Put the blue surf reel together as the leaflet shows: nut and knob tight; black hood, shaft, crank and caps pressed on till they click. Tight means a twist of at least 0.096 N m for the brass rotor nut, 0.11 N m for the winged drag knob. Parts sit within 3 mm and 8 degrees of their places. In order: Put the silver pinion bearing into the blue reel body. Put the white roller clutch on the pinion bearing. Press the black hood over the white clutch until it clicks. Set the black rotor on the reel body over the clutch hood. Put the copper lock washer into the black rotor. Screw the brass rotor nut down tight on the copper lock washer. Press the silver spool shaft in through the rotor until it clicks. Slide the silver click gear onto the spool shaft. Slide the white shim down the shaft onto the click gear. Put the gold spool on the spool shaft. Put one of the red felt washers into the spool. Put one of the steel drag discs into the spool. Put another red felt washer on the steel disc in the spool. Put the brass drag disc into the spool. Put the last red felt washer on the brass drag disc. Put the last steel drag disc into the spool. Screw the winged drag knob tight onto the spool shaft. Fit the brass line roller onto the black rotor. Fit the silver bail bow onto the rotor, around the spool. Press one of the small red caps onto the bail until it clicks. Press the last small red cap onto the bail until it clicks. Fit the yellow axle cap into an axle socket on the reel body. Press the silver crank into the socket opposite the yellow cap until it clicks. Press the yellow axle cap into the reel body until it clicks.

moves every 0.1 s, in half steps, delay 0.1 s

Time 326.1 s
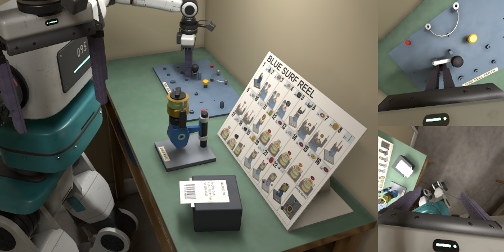C534 R452592392500600500422500438128e405560344 L505687613500600500489500401012e432605606

L499462494500506500500
L495440483500510500500
L489424465500516500500
L483418446500520500500e484506499
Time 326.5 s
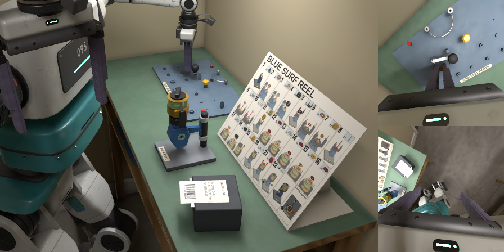C534 R452592392500600500422500438128e405560344 L505677610501600500484500401012e429605606

L481420432500522502500e487510498
L481426424498522502500
L482432420498522502500
L481438414498522502500
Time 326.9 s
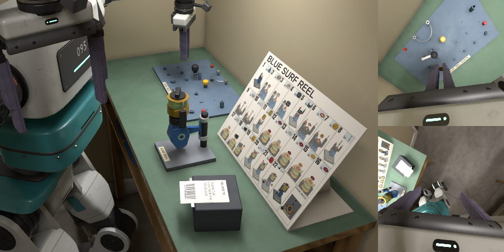C534 R452591392500600500422500438128e405559344 L501661597501600501469501405012e427606606

L484440409498522500500
L486444407498522502500
L486448405498522502500
L489452400498522502500
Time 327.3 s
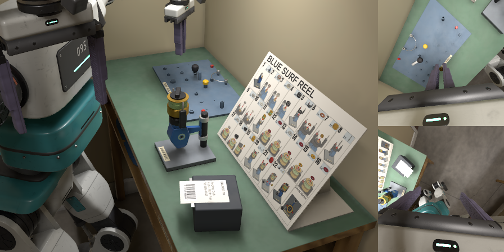C534 R451592392500600500422500438128e405559344 L497646575501600501452501412012e434603606

L491456400498522502500
L492460398496524503500
L494464395496524501500
L496468393498522500500
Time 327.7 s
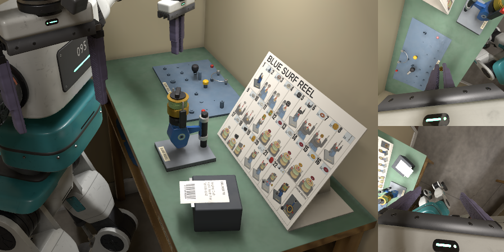C534 R452592392500600500422500438128e405559344 L495637553501600501437501422012e451597604

L498470393498522502500
L499474390498522502500
L501478390498522500500
L505484389498522500500e589454436
